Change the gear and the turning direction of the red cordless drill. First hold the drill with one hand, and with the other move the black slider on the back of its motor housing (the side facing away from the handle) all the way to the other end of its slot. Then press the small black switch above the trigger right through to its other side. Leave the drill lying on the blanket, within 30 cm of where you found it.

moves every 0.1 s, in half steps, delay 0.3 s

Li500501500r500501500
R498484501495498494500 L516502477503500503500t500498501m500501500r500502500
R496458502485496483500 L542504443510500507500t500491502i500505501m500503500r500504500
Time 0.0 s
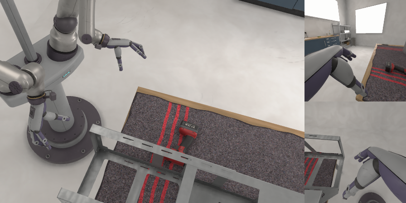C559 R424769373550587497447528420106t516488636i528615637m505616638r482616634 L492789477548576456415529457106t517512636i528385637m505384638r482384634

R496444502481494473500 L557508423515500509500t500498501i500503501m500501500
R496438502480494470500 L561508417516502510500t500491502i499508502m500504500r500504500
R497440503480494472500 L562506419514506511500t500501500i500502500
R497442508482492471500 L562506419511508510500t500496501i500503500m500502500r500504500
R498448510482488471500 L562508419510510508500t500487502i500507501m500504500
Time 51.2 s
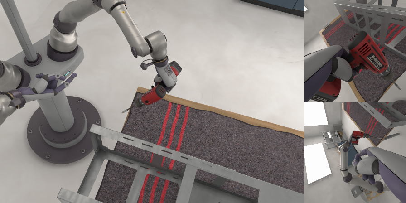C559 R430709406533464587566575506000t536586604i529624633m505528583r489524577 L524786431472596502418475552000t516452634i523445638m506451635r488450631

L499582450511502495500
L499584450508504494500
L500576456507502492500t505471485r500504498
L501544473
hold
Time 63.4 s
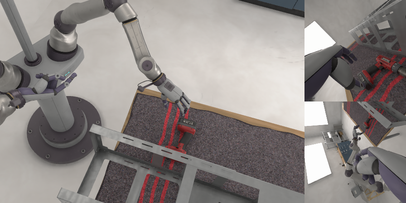C559 R429709406533464587566575506000t536586604i529624633m506528583r489524577 L542799418524596483422529555078t516496637i527402638m505401638r484401634

done
